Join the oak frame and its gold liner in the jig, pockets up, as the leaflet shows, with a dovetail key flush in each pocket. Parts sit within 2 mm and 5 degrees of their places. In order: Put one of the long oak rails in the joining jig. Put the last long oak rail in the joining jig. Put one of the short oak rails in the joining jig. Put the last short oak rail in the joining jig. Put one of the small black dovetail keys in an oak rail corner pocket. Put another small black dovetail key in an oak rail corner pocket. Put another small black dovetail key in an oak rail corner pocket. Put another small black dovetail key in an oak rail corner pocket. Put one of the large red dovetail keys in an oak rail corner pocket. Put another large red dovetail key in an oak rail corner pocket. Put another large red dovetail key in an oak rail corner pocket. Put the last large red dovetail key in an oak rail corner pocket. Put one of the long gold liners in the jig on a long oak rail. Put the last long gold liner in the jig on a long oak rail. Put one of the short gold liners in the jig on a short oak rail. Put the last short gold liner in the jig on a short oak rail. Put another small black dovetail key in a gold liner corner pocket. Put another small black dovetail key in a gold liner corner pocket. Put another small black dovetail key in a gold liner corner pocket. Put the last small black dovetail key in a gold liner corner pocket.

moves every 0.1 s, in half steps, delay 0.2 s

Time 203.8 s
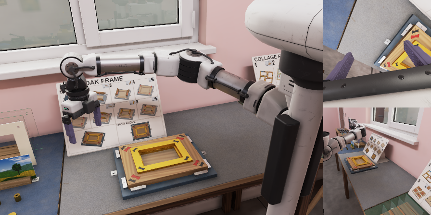C526 R437612430501600500547500588110e526561446

done
